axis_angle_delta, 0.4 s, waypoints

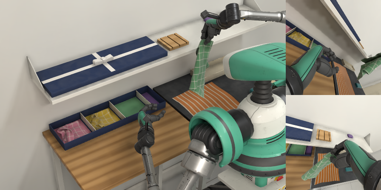R 472 -108 1205, 14 17 -98, 91 -41 6, 0, tips 16 43 121, 23 57 124, 6 56 123, -10 43 56, -22 42 51. L 448 143 968, 22 -97 -9, -98 -22 1, 32, tips 15 -23 124, 23 -70 125, 6 -70 125, -10 -40 66, -21 -39 60. Base. Camera -701 983 2119, 67 -44 -60, -55 -83 0

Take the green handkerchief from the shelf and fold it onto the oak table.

right position: -0.2 6.7 -2.1; rotation: 0.12 -0.14 0.98 8.2; thumb: 0.1 0.8 -0.3; index: -0.1 -0.6 -0.2; middle: 0.0 -0.4 -0.2; ring: -0.1 0.0 0.0; little: 0.1 0.0 0.1
left position: 0.0 0.0 0.0; rotation: 0.73 0.18 -0.66 0.1; thumb: 0.0 -0.1 0.0; index: 0.0 0.0 0.0; middle: 0.0 0.1 0.0; ring: 0.0 0.0 0.0; little: 0.1 0.0 0.0
base: 0.0 0.0 0.0
